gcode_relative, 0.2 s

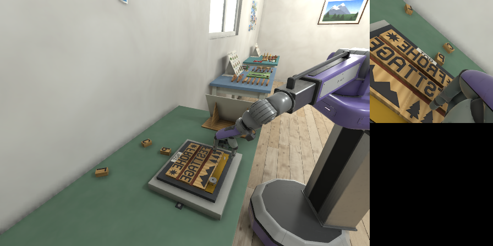R 609 319 91, 0 1 -100, 94 -35 0, 28, tips 15 15 122, 15 80 123, 6 36 86, -8 31 76, -18 32 68. Base. Camera 686 889 536, 11 -87 -48, -99 -12 -1

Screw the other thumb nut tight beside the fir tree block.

G91 G1 X-15.5 Y-50.0 Z-2.3 A0.1 B-0.1 C-8.3 S28.4
M100 (ring) -0.1 0.4 1.0
